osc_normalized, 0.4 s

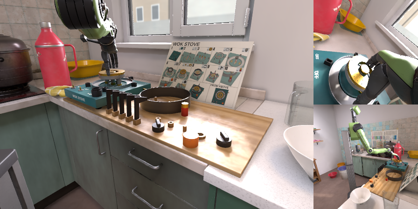R 617 -172 950, 13 -2 -99, 99 -1 13, 96, tips 15 -12 123, 21 106 124, 4 106 125, -12 105 122. Base. Camera -286 -295 1097, 93 -10 -35, -12 -99 -2

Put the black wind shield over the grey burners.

[-0.045, -0.043, 0.027, -0.010, -0.026, -0.014, -0.65, 0.000, 0.096, 0.010, 0.001, -0.092, 0.005, 0.000, -0.064, 0.000, -0.002, -0.057, -0.001, 0.000, 0.000, 0.000]
